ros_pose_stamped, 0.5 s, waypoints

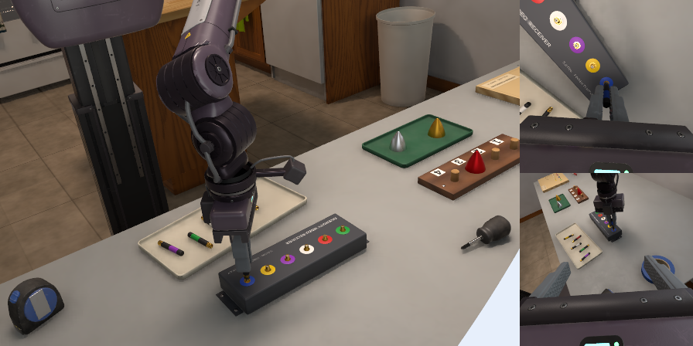R 496 -283 1075, 21 83 -52, 95 -31 -11, 110. L 608 36 873, 0 0 -100, 84 -54 0, 9. Camera 1208 -174 1383, -80 34 -50, 44 89 -11
right_pose: {position: {x: 0.4958, y: -0.2830, z: 1.0746}, orientation: {x: -0.721, y: -0.492, z: -0.367, w: 0.323}}
right_gripper: {position: 0.1100}
left_pose: {position: {x: 0.6084, y: 0.0363, z: 0.8734}, orientation: {x: 0.877, y: 0.480, z: 0.001, w: 0.001}}
left_gripper: {position: 0.0088}

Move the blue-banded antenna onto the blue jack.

right_pose: {position: {x: 0.4955, y: -0.2829, z: 1.0753}, orientation: {x: -0.721, y: -0.492, z: -0.367, w: 0.322}}
left_pose: {position: {x: 0.6060, y: 0.0372, z: 0.8733}, orientation: {x: 0.999, y: -0.048, z: 0.000, w: 0.001}}
left_gripper: {position: 0.0000}
